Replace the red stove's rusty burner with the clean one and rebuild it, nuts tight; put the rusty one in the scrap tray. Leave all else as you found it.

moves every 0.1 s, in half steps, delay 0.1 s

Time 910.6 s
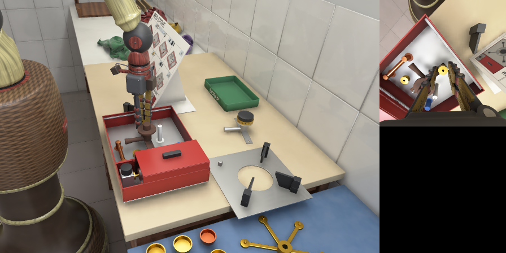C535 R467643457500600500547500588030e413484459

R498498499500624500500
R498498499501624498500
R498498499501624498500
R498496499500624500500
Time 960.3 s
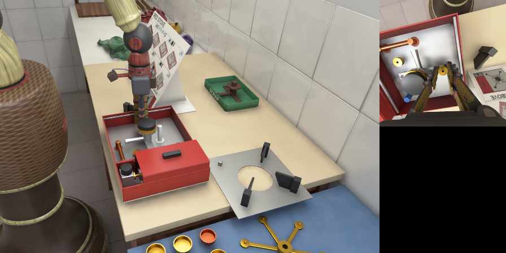C535 R467644457500600500500500600024e413484459

R500498500500624500500
R500498500501622498500
R500498500498622499500
R501498498498624499500
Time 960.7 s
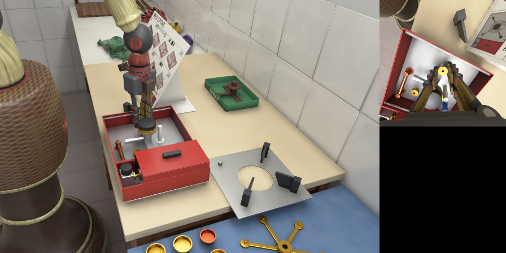C535 R467644458500600500578500563024e414484459

R501498498500624500500
R501498498501624498500
R501498498499624497500
R501498498498624499500
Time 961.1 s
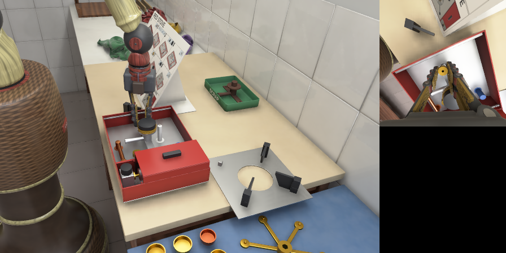C535 R467644458500600500598500479024e414484459

R501498498500624500500
R499498497501624498500
R499498497500620500500
R499498497500582500500
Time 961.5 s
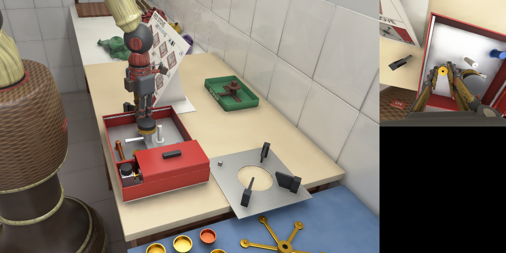C535 R467644458500600500545500411024e414484459

R499498497500536500500
hold
hold
R498498499498498499510
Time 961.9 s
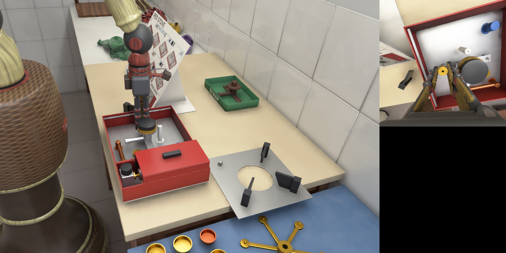C535 R467644458500600500520500402024e414484459

R499498497498498499506
hold
hold
hold
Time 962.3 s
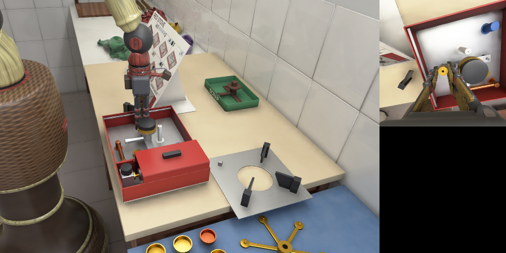C535 R467644458500600500520500402024e414484459

R499498497500500500500
hold
hold
R497498501500496500500
